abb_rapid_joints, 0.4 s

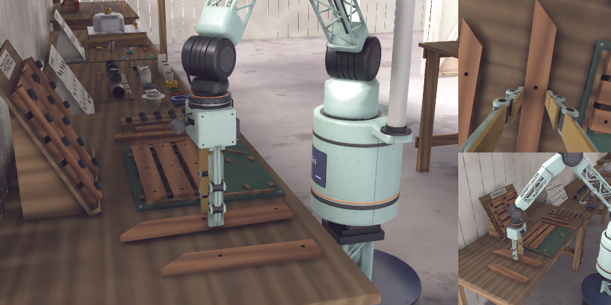R joints -44 41 98 0 41 41, 607 564 41, 0 0 -100, 6 -100 0, 51. Torso joints 18. Base. Camera 857 1799 613, -22 -92 -33, -97 23 -1
MoveAbsJ [-44.4,41.2,97.8,0.0,40.5,41.2], vmax, fine, tool0;
g_MoveTo 51.1;
Set_torso [17.9];
Set_base [0.0,0.0,0.0];

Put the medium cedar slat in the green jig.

MoveAbsJ [-43.5,37.7,99.0,0.3,43.2,45.9], vmax, fine, tool0;
g_MoveTo 41.5;
